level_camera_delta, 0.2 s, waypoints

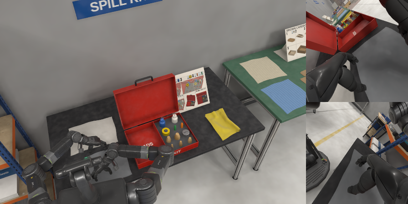R -382 1420 766, 1 100 0, -93 0 -38, 78, tips 15 0 125, 24 93 126, 6 93 126, -10 40 66, -22 39 59. L -446 1420 953, 0 100 0, -93 0 -37, 78, tips 15 0 125, 24 -93 126, 7 -93 126, -10 -40 66, -21 -39 60. Base. Camera 1484, -4 71 70, 100 5 0

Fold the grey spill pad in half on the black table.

R499525499500500500499t500500500i500500500m500500500r500500500l501500500 L499525500500499500499t500500500i500500500m500500500r500500499l500500500 B500500500
